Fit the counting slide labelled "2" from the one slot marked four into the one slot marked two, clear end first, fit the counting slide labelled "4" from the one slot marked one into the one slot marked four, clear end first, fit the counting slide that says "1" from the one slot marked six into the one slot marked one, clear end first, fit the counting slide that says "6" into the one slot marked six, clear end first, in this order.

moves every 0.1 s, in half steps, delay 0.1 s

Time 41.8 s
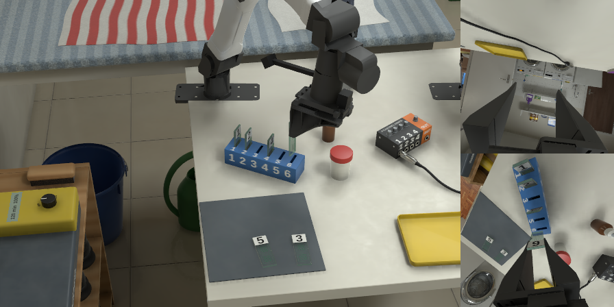C539 R525731551489598486547518587025 L630730545495547412600502496075

R502516498486492497500
R494506494488496496500
R498498490
R500498496490496498500
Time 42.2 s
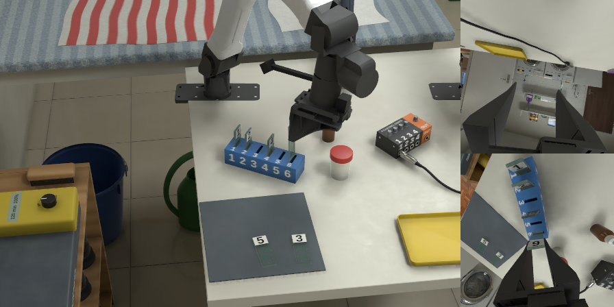C539 R525735553489598485545519587025 L630730545495547412600502496075

R498500496492498498500
R490500490494500500500
R486500489494502500500
R486500489
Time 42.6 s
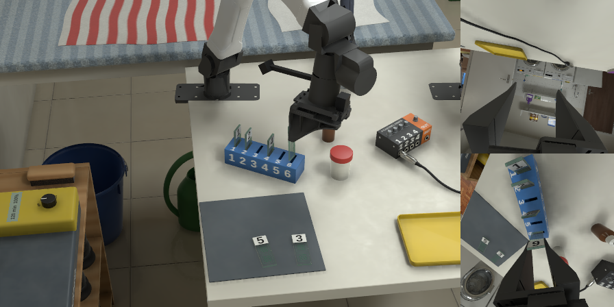C539 R525735552490598483545520587025 L630730545495547412600502496075

R483500487496504500500
R481500485
R481500485
hold
R488500490496502502500
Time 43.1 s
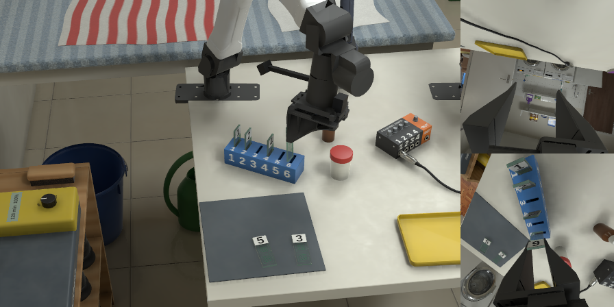C539 R523735551491598483547520586025 L630730545495547412600502496075

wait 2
R494494494496500502500
R502488496496498500500
R516486491494494498500
R530488489490492494500
R524498495492492496500
R514510503496494500500
R498512502498498502500
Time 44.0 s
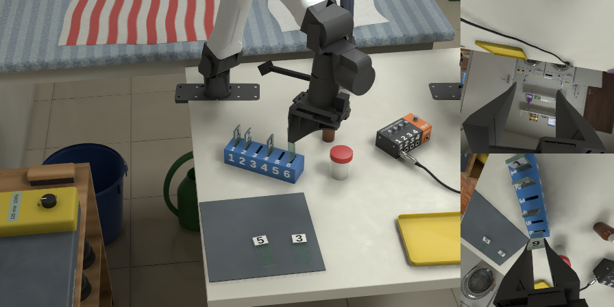C539 R525735552492598481545520587025 L630730545495547412600502496075

R484512499500502504500
R480510497500504502500
R478510495
R476510493502506502500
R474510491
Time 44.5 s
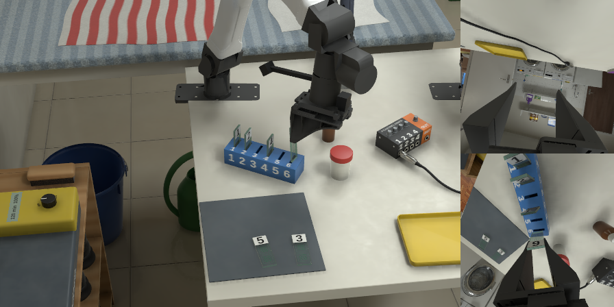C539 R525735551492598481546521587025 L630730545495547412600502496075

hold
hold
R490508498500500504500
hold
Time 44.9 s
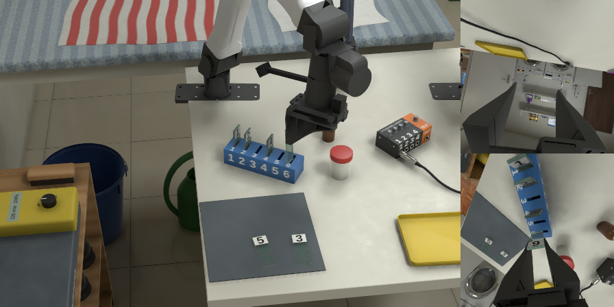C539 R523735550492598481548520585025 L630730545495547412600502496075

hold
R496500500
R502490500498498502500
R514488499496494500500
R524488499496492498500
R518498505498492500500
R510510510500492504500
R498512506502496504500
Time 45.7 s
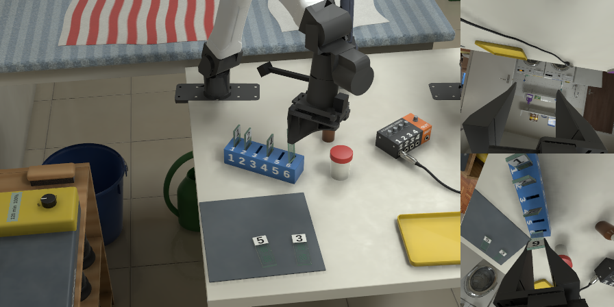C539 R525735551492598481546521586025 L630730545495547412600502496075

R488514502502500504500
R484514499502504502500
R480514497
R480514497502504502500
R476514495502506502500
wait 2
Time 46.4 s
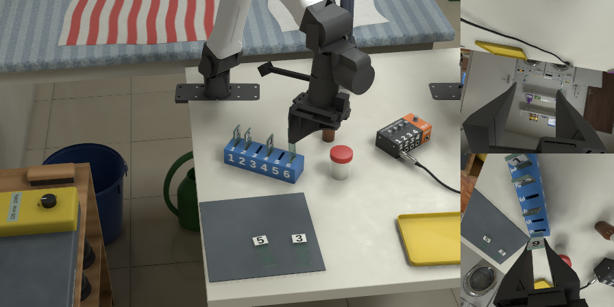C539 R524735551493598481547521586025 L630730545495547412600502496075

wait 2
R484510495500502504500
R484508491500502502500
hold
R482510489500504502500
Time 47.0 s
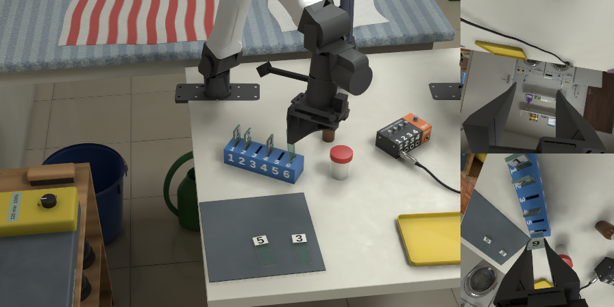C539 R524735551493598481548520586025 L630730545495547412600502496075

R480510489
R477510487498506504500
hold
hold
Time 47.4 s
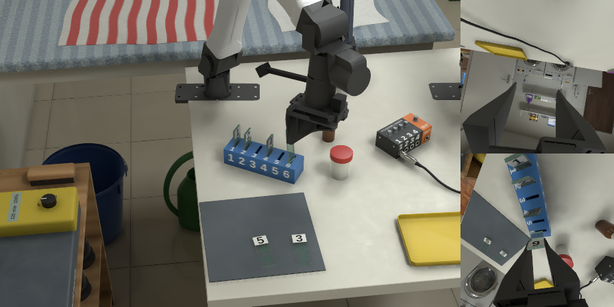C539 R523735550494598481549519585025 L630730545495547412600502496075

hold
hold
R500506502498496502500
R508502508496492500500
R513502514496490500500
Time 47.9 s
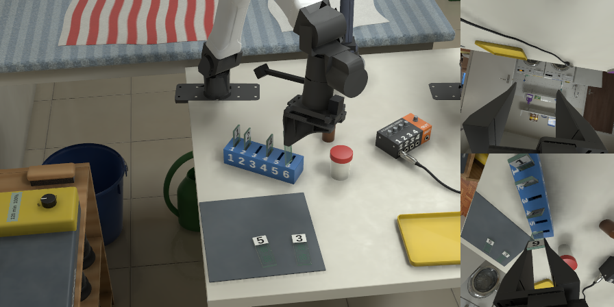C539 R522735549493598481550520584025 L630730545495547412600502496075

R513502518496490500500
R513502522498490500500
R513502524
R511502522500492498500
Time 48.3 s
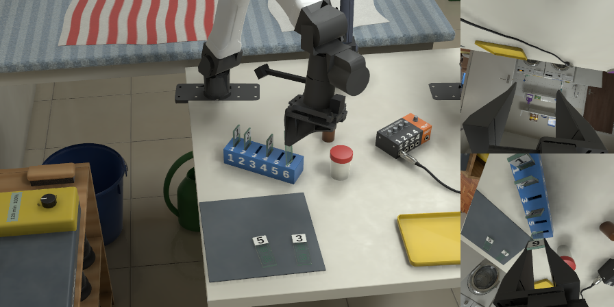C539 R524735550493597478547522585025 L630730545495547412600502496075

R507500520502494500500
R503502522512500510500
R499504524523504519500
R499510520539502517500
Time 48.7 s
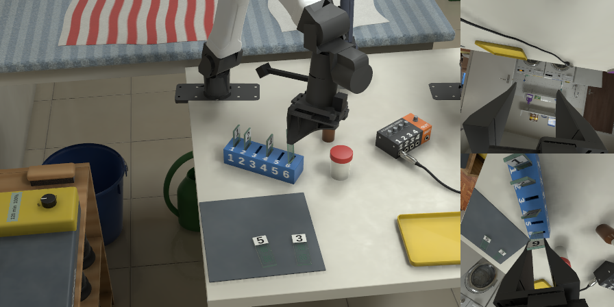C539 R525736552493597478545523587025 L630730545495547412600502496075

R498520512548500510500
R496524506548500504500
R496520500544500498500
R496516494534500497500
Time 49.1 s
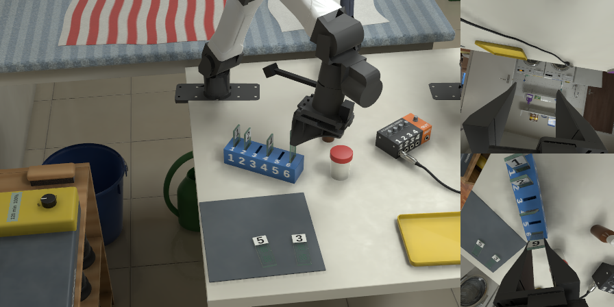C539 R525737552487599493544512589025 L630730545495547412600502496075

R498514492524500497500
R500510494
R500508496
hold
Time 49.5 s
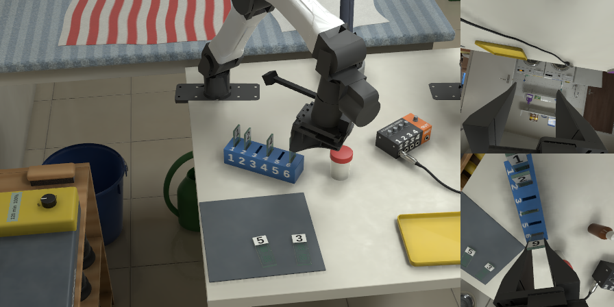C539 R525739550488599505546501589025 L630730545495547412600502496075

hold
R506524498502496500500
R510540498500494500500
R506550502500492502500
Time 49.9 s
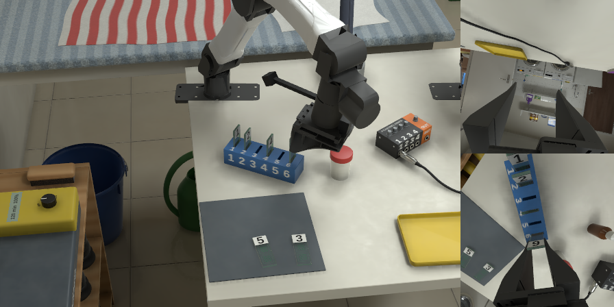C539 R525739550488599506545500589025 L630730545495547412600502496075

R500554504502492506500
R498542504
R498528502500494506517
hold
